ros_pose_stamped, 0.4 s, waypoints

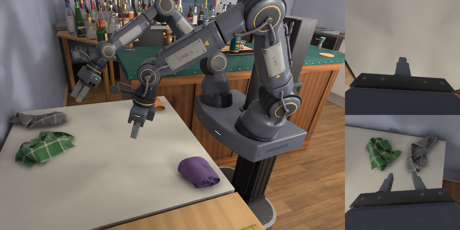R 690 -231 901, 62 16 -77, 24 -97 0, 51. L 535 78 878, 22 -12 -97, -49 -87 0, 0. Base. Camera 685 681 1301, -37 -79 -49, -91 40 4
right_pose: {position: {x: 0.6905, y: -0.2312, z: 0.9014}, orientation: {x: -0.933, y: -0.115, z: -0.339, w: 0.042}}
right_gripper: {position: 0.0510}
left_pose: {position: {x: 0.5349, y: 0.0780, z: 0.8779}, orientation: {x: 0.959, y: -0.253, z: 0.122, w: 0.032}}
left_gripper: {position: 0.0000}
base: {forward: 0.0000, left: 0.0000, turn_left: 0.000}

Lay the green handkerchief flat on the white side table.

right_pose: {position: {x: 0.6907, y: -0.2315, z: 0.9012}, orientation: {x: -0.933, y: -0.115, z: -0.339, w: 0.042}}
left_pose: {position: {x: 0.5899, y: 0.0400, z: 0.8753}, orientation: {x: 0.957, y: -0.238, z: 0.163, w: 0.039}}
left_gripper: {position: 0.0150}
